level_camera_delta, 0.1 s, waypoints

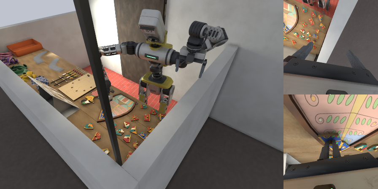R -323 919 883, -14 90 -40, 94 0 -34, 11. L 235 421 654, 0 100 0, 87 0 -49, 110. Base. Camera 960, -1 66 75, 100 1 0

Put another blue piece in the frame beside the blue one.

R499501499500502500489 L499500499 B500500500
